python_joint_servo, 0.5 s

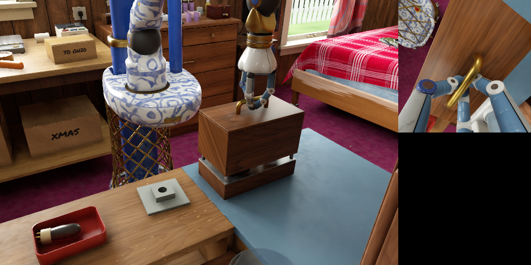R joints -4 26 20 93 -10 62 20, 512 161 220, 1 0 -100, 99 13 1, 0, tips 0 -9 144, 6 1 145, -4 0 146. Torso joints 459. Base. Camera 1169 -270 563, -80 34 -48, 39 92 1
arm.servo_j([-0.077, 0.455, 0.353, 1.620, -0.171, 1.090, 0.350])
arm.gripper.move(0.000)
arm.move_thumb(0.000, -0.009, 0.144)
arm.move_index(0.006, 0.001, 0.145)
arm.move_middle(-0.004, 0.000, 0.146)
torso.move(0.459)
base.move(0.000, 0.000, 0.000)

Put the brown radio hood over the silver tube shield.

arm.servo_j([-0.080, 0.476, 0.346, 1.649, -0.180, 1.040, 0.355])
arm.gripper.move(0.035)
arm.move_thumb(0.000, 0.013, 0.129)
arm.move_index(-0.025, -0.015, 0.116)
arm.move_middle(0.029, -0.017, 0.114)
